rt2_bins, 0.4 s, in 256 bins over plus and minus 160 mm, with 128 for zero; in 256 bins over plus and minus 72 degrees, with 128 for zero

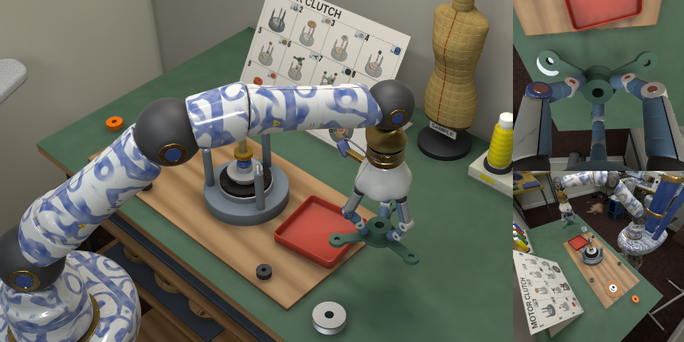R 523 -341 945, 0 1 -100, 83 -56 -1, 36, tips 0 -27 145, 22 12 145, -23 13 145. Base. Camera -227 -881 1872, 50 56 -66, 71 -70 -5

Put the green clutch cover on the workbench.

0 129 116 59 128 128 133 217 128 128 128 128 128 128 128 128 128 128 128 128
